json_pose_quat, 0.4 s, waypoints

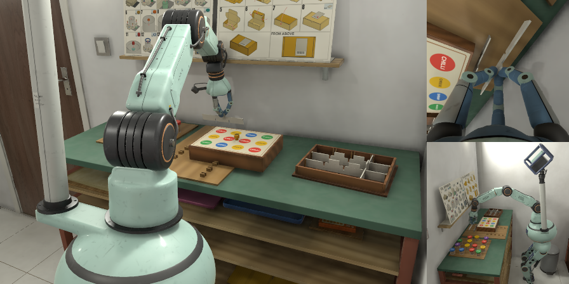R 665 157 102, 21 -1 -98, 98 -2 21, 0, tips 0 -9 147, 6 5 146, -6 5 146. Base. Camera -569 -458 535, 82 44 -37, 45 -89 -5
{"arm": {"position": [0.665, 0.157, 0.102], "rotation": [0.076, 0.709, 0.698, 0.073], "gripper": 0.000, "thumb": [0.000, -0.009, 0.147], "index": [0.006, 0.005, 0.146], "middle": [-0.006, 0.005, 0.146]}, "base": [0.000, 0.000, 0.000]}

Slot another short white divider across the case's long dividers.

{"arm": {"position": [0.604, 0.128, 0.152], "rotation": [0.069, 0.649, 0.756, 0.051], "thumb": [0.000, 0.005, 0.141], "index": [-0.005, -0.005, 0.138], "middle": [0.005, -0.006, 0.138]}}
